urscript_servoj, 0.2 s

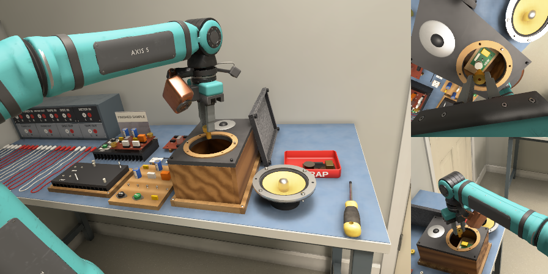R joints 24 -19 112 2 92 -162, 408 -149 192, -6 6 -100, -67 -74 0, 25. Camera -232 -413 476, 84 36 -42, 33 -93 -15
servoj([0.4235, -0.3390, 1.9560, 0.0311, 1.6034, -2.8302])
rq_move(198)

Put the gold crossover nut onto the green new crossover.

servoj([0.4444, -0.3518, 2.0688, 0.0223, 1.5072, -2.8606])
rq_move(252)
